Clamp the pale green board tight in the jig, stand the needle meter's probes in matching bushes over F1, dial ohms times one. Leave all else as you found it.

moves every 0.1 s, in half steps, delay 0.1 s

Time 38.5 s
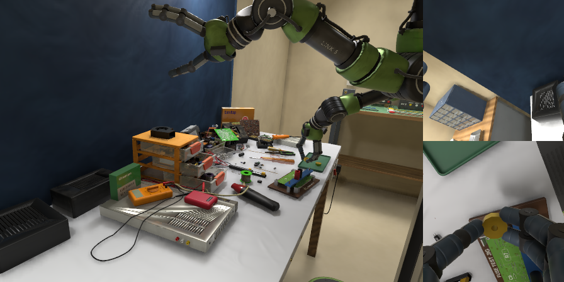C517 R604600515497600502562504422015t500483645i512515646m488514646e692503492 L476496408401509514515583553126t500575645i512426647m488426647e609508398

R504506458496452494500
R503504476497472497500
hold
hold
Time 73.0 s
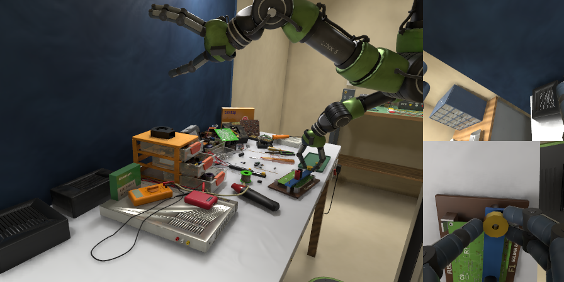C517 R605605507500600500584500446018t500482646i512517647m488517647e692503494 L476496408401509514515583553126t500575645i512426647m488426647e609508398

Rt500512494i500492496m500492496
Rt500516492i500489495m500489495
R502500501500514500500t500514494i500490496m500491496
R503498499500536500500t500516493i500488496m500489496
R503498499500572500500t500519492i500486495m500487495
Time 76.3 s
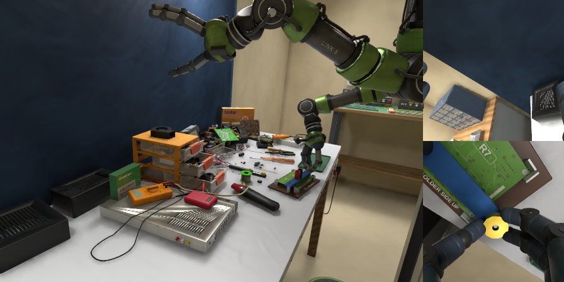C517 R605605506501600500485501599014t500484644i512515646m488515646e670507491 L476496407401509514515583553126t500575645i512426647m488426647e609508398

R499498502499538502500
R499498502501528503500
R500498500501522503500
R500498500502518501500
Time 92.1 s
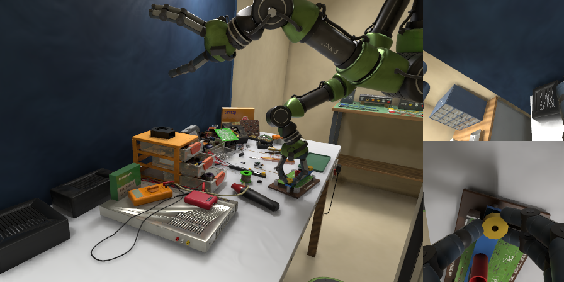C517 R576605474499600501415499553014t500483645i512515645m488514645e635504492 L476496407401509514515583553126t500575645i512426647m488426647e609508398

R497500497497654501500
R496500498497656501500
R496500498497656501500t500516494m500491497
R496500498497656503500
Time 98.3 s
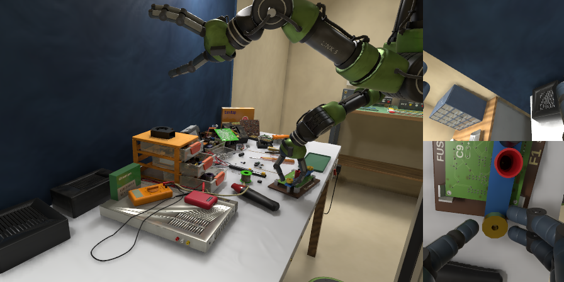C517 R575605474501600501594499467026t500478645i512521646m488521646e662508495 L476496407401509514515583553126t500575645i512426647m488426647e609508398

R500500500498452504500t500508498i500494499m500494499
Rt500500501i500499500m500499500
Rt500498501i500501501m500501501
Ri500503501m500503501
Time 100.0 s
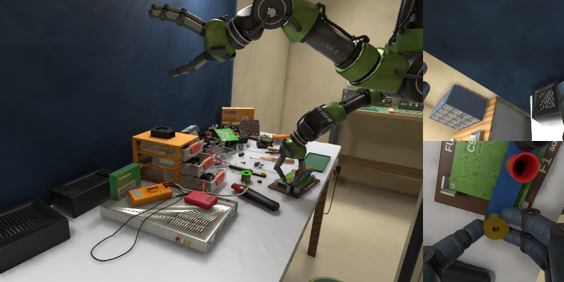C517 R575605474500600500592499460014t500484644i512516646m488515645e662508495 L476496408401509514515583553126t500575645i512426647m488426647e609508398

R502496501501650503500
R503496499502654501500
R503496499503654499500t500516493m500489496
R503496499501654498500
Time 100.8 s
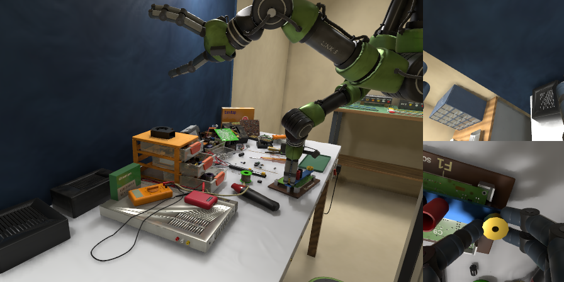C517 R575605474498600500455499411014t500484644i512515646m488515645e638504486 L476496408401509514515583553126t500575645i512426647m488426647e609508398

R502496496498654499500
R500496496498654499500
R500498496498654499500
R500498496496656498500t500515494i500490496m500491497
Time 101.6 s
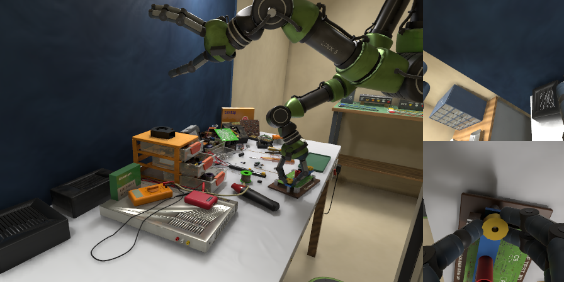C517 R576605474499600501421499561014t500483644i512515646m488515646e635504492 L476496407401509514515583553126t500575645i512426647m488426647e609508398

R497498497497654501500
R496496498497654503500
R496498498497654503500
R496498498497654503500
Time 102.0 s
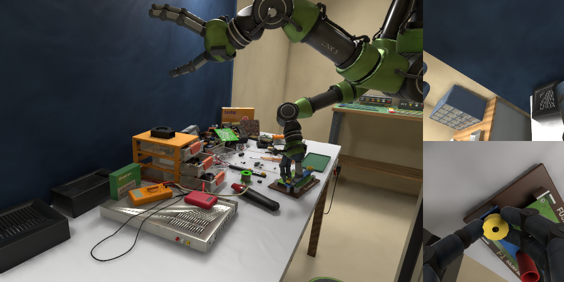C517 R575605473500600502482499598014t500484644i512515646m488515646e645506494 L476496407401509514515583553126t500575645i512426647m488426647e609508398

R497498501497652503500
R497498501498642504500
R500498500498630504500
R500498500498598504500
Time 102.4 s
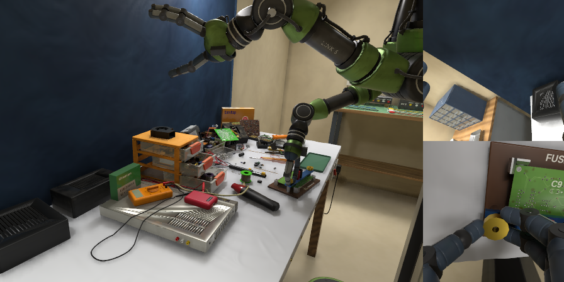C517 R575605474501600501565498576014t500484644i512515646m488515646e661508495 L476496407401509514515583553126t500575645i512426647m488426647e609508398

hold
R501498498498526504500
hold
hold
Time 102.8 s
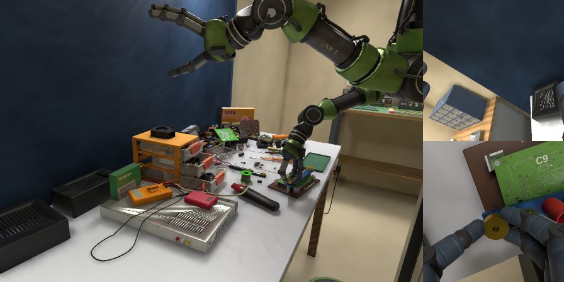C517 R575605474500600500582500557014t500484644i512516646m488516646e664508496 L476496408401509514515583553126t500575645i512426647m488426647e609508398

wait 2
Rt500508497i500493497m500493497
Rt500502499i500498499m500498499
Rt500499500i500501500m500501500
R502498501t500497500i500502500m500502500
Rt500498500
hold
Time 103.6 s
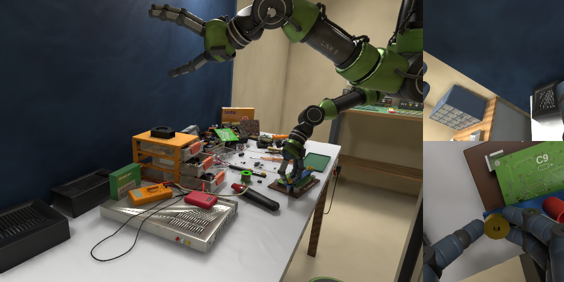C517 R575605473499600500582500557020t500482644i512519646m488518646e664508496 L476496407401509514515583553126t500575645i512426647m488426647e609508398

R503498499500492500500t500498500i500502500m500502500
R504496500500468500500i500502500m500502500
R504494500501436498500t500499500i500502500m500502500
R503492499501398498500t500499500i500502500m500502500
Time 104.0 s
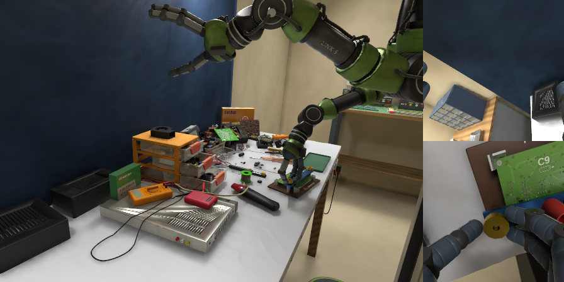C517 R575605474500600501574500567023t500480644i512521646m488520646e663508495 L476496407401509514515583553126t500575645i512426647m488426647e609508398

R501492498500370500500t500498501m500502500
R501492498498352499500t500498501
R501494498498344499500t500498501
R503496499498342499500
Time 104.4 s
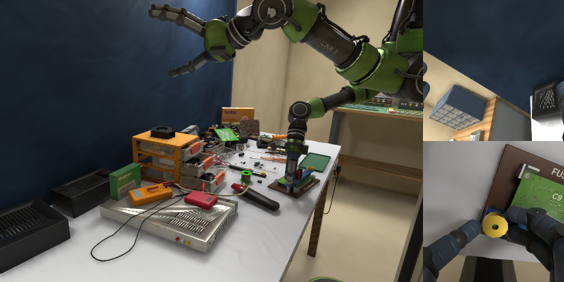C517 R575604473499600502521499598026t500478645i512522646m488522646e657507495 L476496407401509514515583553126t500575645i512426647m488426647e609508398

R503496499499342497500t500498500
R504498500499342497500
R504498500502344496500t500499500
R506498502502344496500
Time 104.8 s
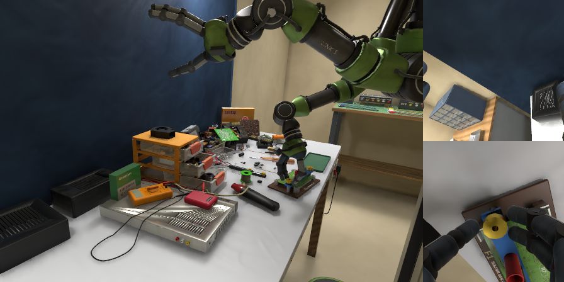C517 R575604473498600500432499573028t500477645i512522646m488522646e639505493 L476496407401509514515583553126t500575645i512426647m488426647e609508398

R506496502503344497500
R503496503503342497500
R503496503503342497500
R503498503503342499500
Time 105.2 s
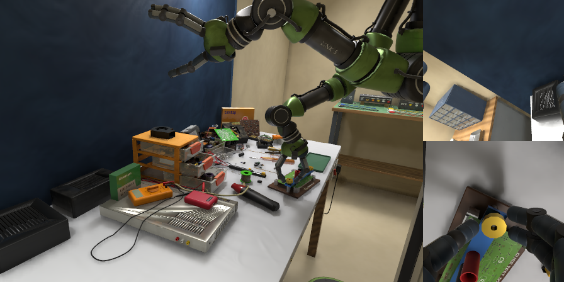C517 R575604474498600500400498497028t500476645i512522646m488522646e630502488 L476496407401509514515583553126t500575645i512426647m488426647e609508398

R503498503503342499500
R504498502503342499500
R502498501503342499500
R502498501503344499500
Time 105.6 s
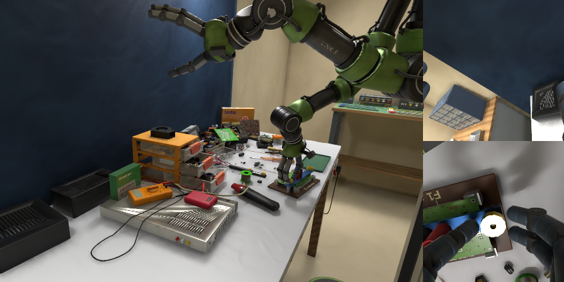C517 R575604474499600499437499423028t500476645i512522646m488522646e634503485 L476496407401509514515583553126t500575645i512426647m488426647e609508398

R502498501504344502500
R501498503504344502500
R502498501501342503500
R502500501502342501500
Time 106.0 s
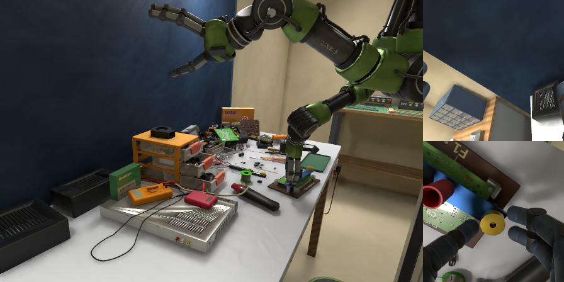C517 R575604474500600500516500401028t500476645i512522646m488522646e646506488 L476496407401509514515583553126t500575645i512426647m488426647e609508398

R502502501501342503500
R502502501501344503500
R501504498498350504500
R501504498498374504500t500505499i500496499m500496499
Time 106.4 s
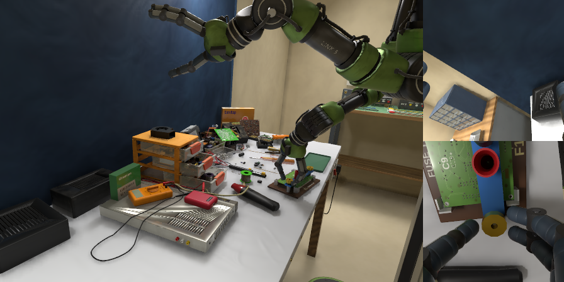C517 R575604474501600500579499439028t500476645i512522646m488522646e656507493 L476496407401509514515583553126t500575645i512426647m488426647e609508398

R500502500498404504500t500500501i500499500m500500501
R498500499498442504500t500506499i500495499m500495499
Rt500500501i500500501m500500501
hold
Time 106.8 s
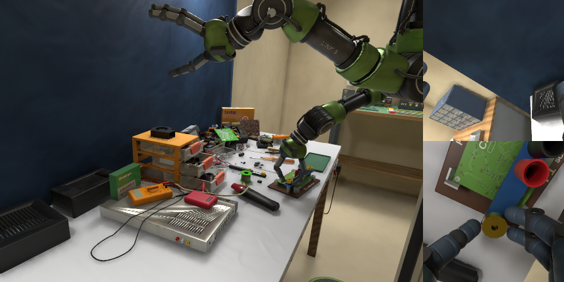C517 R574605474500600500599500486022t500480645i512519646m488519646e664508496 L476496408401509514515583553126t500575645i512426647m488426647e609508398

R503500499499498502500
Rt500499500
hold
Rt500502500i500497500m500498500
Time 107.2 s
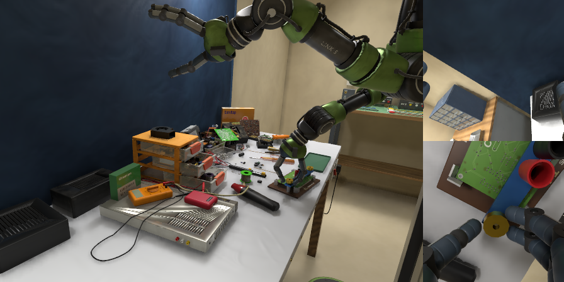C517 R574605474500600500599500487024t500479645i512520647m488520647e664508496 L476496407401509514515583553126t500575645i512426647m488426647e609508398

R502498501t500504499i500496499m500496499
Rt500514495i500489496m500489496
R502498501t500523490i500482493m500482493
Rt500520491
R503498499500516500500t500512495i500488496m500491497
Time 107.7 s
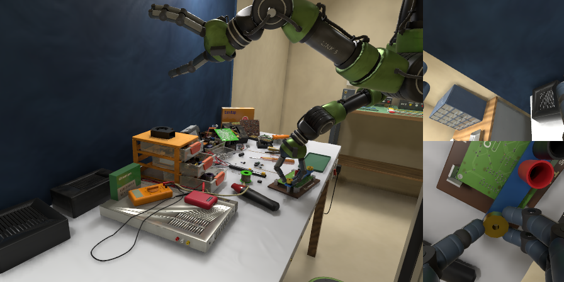C517 R574605474500600500599500487014t500484644i512517646m488515645e664508496 L476496407401509514515583553126t500575645i512426647m488426647e609508398

R504498500500540500500t500509496i500490497m500494498
R504498502500576500500i500491497
R504498502500610500500t500511496i500490497m500493498
R502498501500636500500t500515494i500490496m500492497
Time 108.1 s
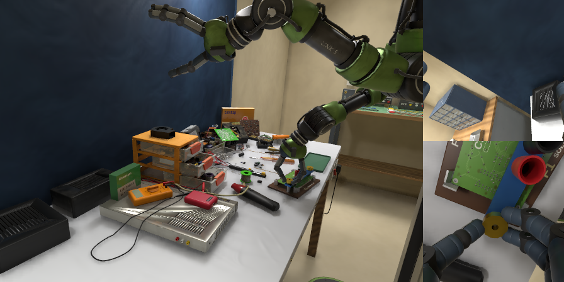C517 R575605474500600500594500465015t500483644i512516646m488514645e661508495 L476496408401509514515583553126t500575645i512426647m488426647e609508398

R502498501502648501500t500517492i500488495m500490496
R504498502502654501500
R504498500502654501500t500517493
R504498500502654501500t500517493i500487495
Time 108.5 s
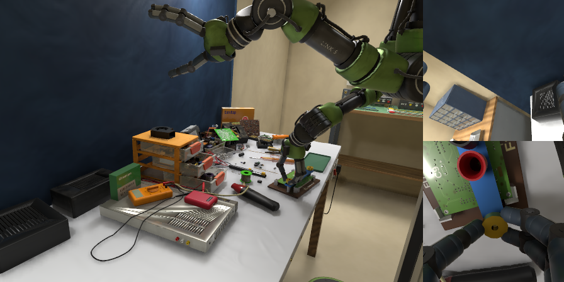C517 R575605474500600499541499409014t500483644i512516646m488514645e649507489 L476496408401509514515583553126t500575645i512426647m488426647e609508398

R505498498501654498500t500518492m500490496
R505496498501654498500
R503496497499654497500
R503496497499654497500
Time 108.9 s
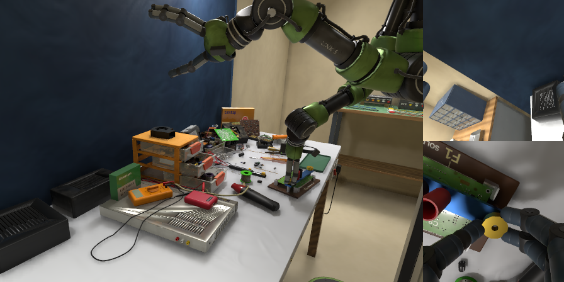C517 R575605474498600499461499408014t500483644i512515646m488514645e636504485 L476496408401509514515583553126t500575645i512426647m488426647e609508398

R503496497499654497500
R502496494499656497500
R502496494499656497500
R500496494498656499500
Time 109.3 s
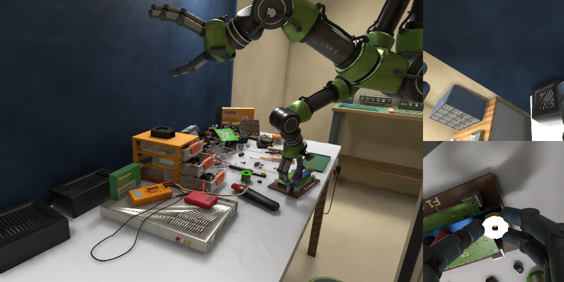C517 R575605474498600500410499457014t500484644i512515646m488514645e630502486 L476496408401509514515583553126t500575645i512426647m488426647e609508398

R500496496496654498500
R500496496496654500500
R498498495496654500500
R498498495497654501500
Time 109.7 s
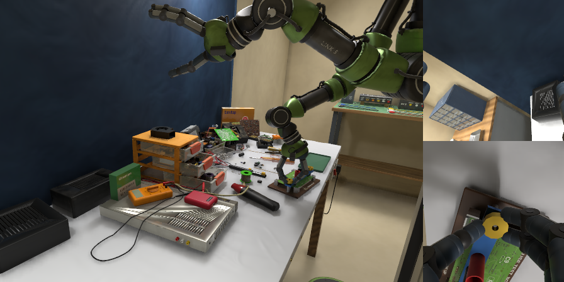C517 R576605474499600501407499538014t500484644i512516646m488514645e632503491 L476496408401509514515583553126t500575645i512426647m488426647e609508398

R497496497497654501500
R497496497497654501500i500486494m500488495
R496496498497654501500
R496498498497654503500
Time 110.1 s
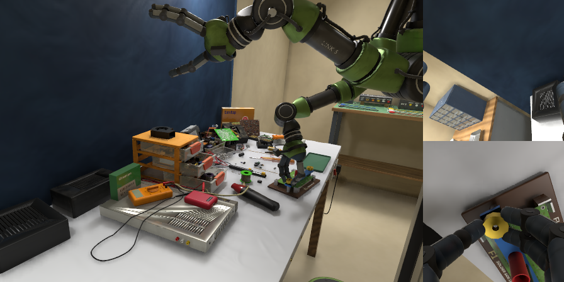C517 R575605473500600502466498594014t500484643i512516646m488514645e644506494 L476496407401509514515583553126t500575645i512426647m488426647e609508398

R498498499497654503500
R500498500497644503500
R500496500497632503500
R500496500498608504500
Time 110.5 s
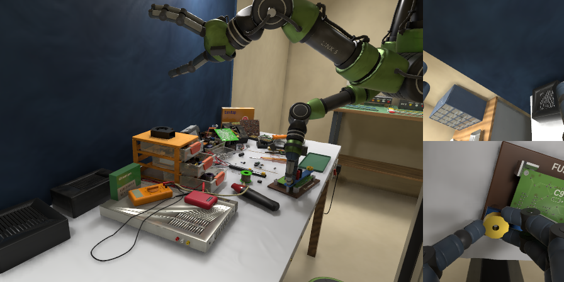C517 R575605473501600501554499584014t500484643i512516646m488514645e660508495 L476496407401509514515583553126t500575645i512426647m488426647e609508398

R502496501498570504500
hold
R503498499499514502500
Rt500513495i500489496m500491497
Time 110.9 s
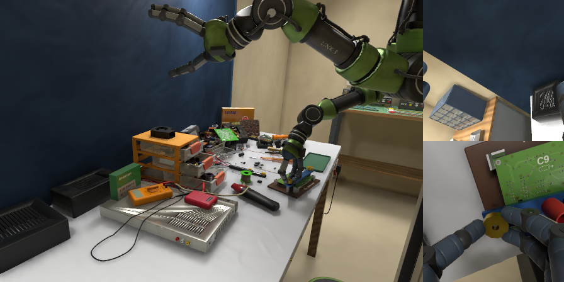C517 R575605474500600500581500558014t500484644i512516646m488514645e664508496 L476496407401509514515583553126t500575645i512426647m488426647e609508398

Rt500511496i500490497m500493498
Ri500490496
Rt500510497i500491497m500494498
Rt500504499i500496499m500497499
Rt500499500i500501500m500500499
Rt500498500i500502500m500502500
Rm500501500
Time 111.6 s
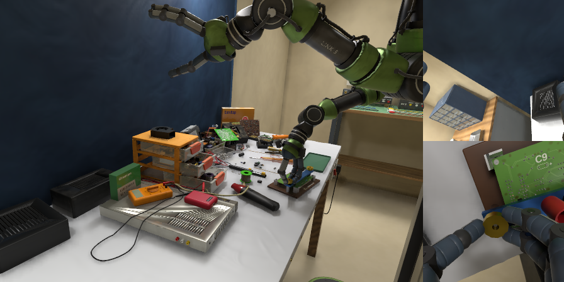C517 R575605473499600500582500557017t500482644i512518646m488516645e664508496 L476496408401509514515583553126t500575645i512426647m488426647e609508398

R502498501
R502498501500498500500t500499500i500501500m500502500
R502496501500478500500i500501500
R503494499500448500500m500502500
R503492499500410500500
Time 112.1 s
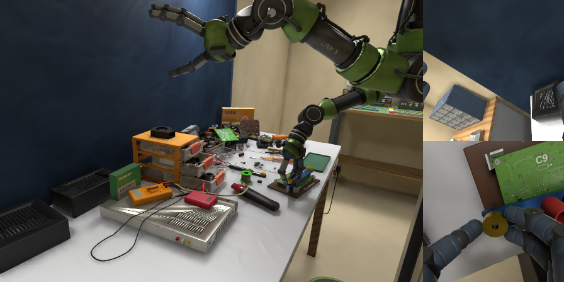C517 R575605474500600500577500564021t500480644i512520646m488518645e664508495 L476496407401509514515583553126t500575645i512426647m488426647e609508398

R503492499500378500500
R501492498500358500500t500500499
R501494498500348500500
R501496498498344499500i500501500m500501500
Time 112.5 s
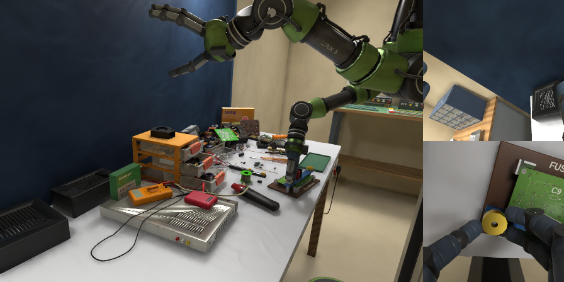C517 R575604473499600501528499596022t500480644i512520646m488519646e658508495 L476496407401509514515583553126t500575645i512426647m488426647e609508398

R503496499498342499500t500499501m500502501
R504496502499342497500i500501500
R504496502501342498500t500499501i500501500m500502500
R504496502502342496500t500498501i500501500m500502500
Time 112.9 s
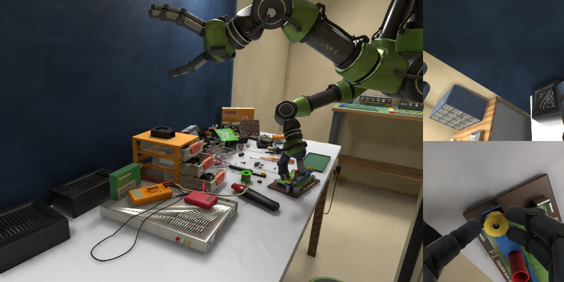C517 R575604473498600500438499578024t500479645i512521646m488520646e640505493 L476496407401509514515583553126t500575645i512426647m488426647e609508398

R504498502502342496500i500501500
R504498502503342497500t500498501i500501500
R504498502503344497500
R504498502503344499500t500499500
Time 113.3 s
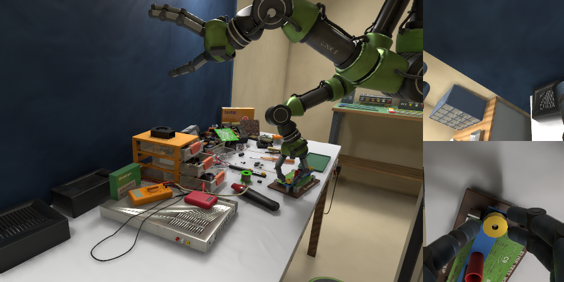C517 R575604474498600499401499515027t500477645i512522647m488522646e632503490 L476496407401509514515583553126t500575645i512426647m488426647e609508398

R501496503503344499500
R503498503503342499500
R503498503503342499500
R502498501504342500500
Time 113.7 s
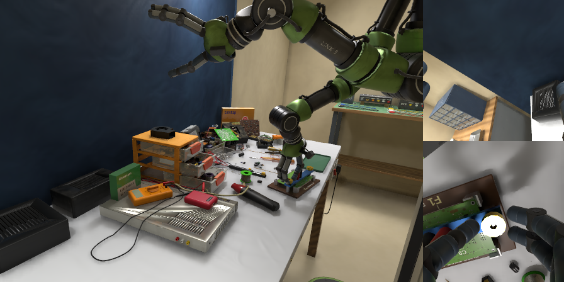C517 R575604474499600499430499428028t500477645i512522647m488522646e633503485 L476496407401509514515583553126t500575645i512426647m488426647e609508398

R502498501504342502500
R502498501502342501500
R502498501502344501500
R502500501502344501500
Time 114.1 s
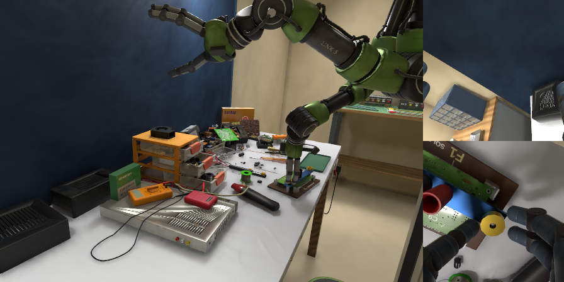C517 R575604474500600499508499400028t500477645i512522647m488522646e645506488 L476496407401509514515583553126t500575645i512426647m488426647e609508398

R502500501501344503500
R502502501501342503500
R501504498499344502500t500502500i500498500m500499500
R501504498498362504500t500503499
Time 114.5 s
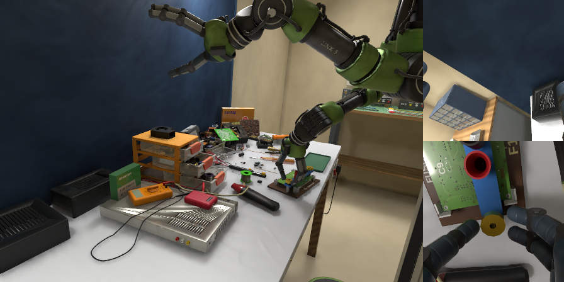C517 R575604474502600501580499441028t500477645i512522647m488522646e658508494 L476496407401509514515583553126t500575645i512426647m488426647e609508398

R500504500498390504500t500501500
R498500499498428506500t500503499i500498499m500498500
Rt500507498i500494498m500495499
R498498499498484504500t500510497i500493498m500493498
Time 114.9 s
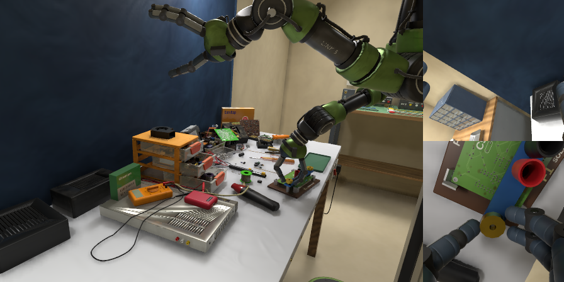C517 R575604474500600501599500486022t500480644i512519646m488520646e664508496 L476496408401509514515583553126t500575645i512426647m488426647e609508398

Rt500498501i500502501m500501501
hold
Rt500495502i500504501
Rt500498501i500501501m500500501
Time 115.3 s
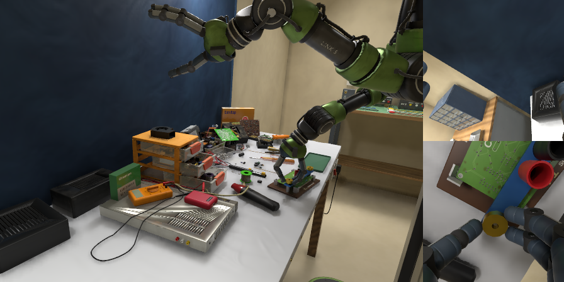C517 R574605474499600500599501488023t500480645i512520646m488519647e664508496 L476496407401509514515583553126t500575645i512426647m488426647e609508398

Rt500510497i500492498m500492498
Rt500502500i500498500m500498500
Rt500505499i500496499m500496499
Rt500514494i500489496m500490496
Rt500524488i500481492m500482492
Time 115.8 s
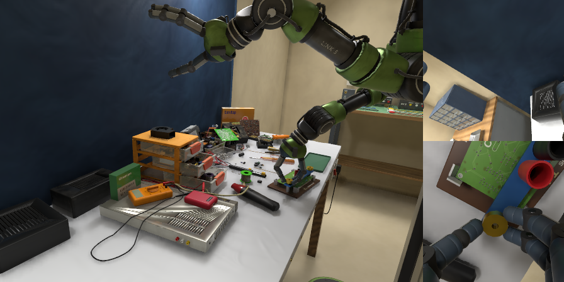C517 R574605474499600500599501488018t500482645i512518646m488516646e664508496 L476496407401509514515583553126t500575645i512426647m488426647e609508398

R504500500500508500500t500521489i500483493m500484493
R504498500500530500500t500519491i500484494m500486495
R506498500500560500500t500518492m500487495
R506498500500598500500i500485494
